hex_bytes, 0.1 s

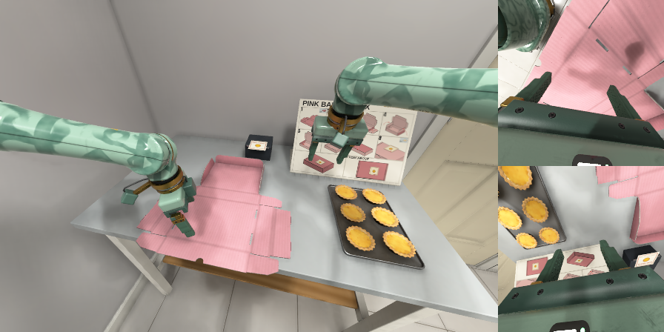R 220 270 395, 5 97 22, -98 0 20, 68. L -164 384 285, 13 99 5, -26 -1 96, 104. Base. Head 12 37. Camera 456, 0 61 79, 100 0 0

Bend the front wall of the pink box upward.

7D691084D8027C07FE7008117748627AA84E98B052800800800800800
